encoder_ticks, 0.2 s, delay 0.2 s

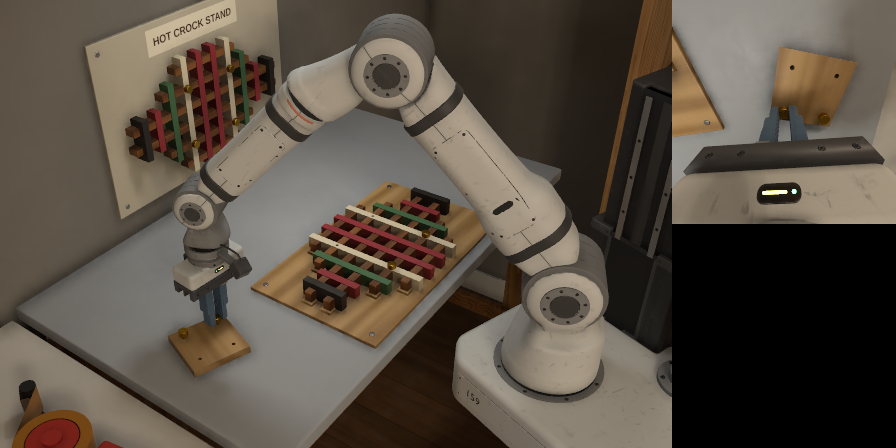R joints 47 34 103 0 43 29, 431 -391 834, 1 -1 -100, 97 26 0, 14. Torso joints 416. Base. Camera 803 534 1671, -46 -69 -56, -83 56 -2
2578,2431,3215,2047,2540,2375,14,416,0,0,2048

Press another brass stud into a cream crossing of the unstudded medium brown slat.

2593,2381,3219,2048,2584,2359,0,416,0,0,2048
